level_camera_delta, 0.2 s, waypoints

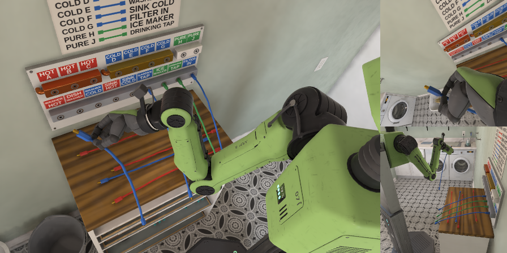R -150 585 359, -70 41 -59, -38 49 78, 0, tips 17 37 107, 19 53 109, 7 46 62, -10 44 55. Base. Camera 1904, 10 80 59, 99 -13 0

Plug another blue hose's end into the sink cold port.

R501499499500500500501t502513493i503487492m500500499r500500500 B500500500
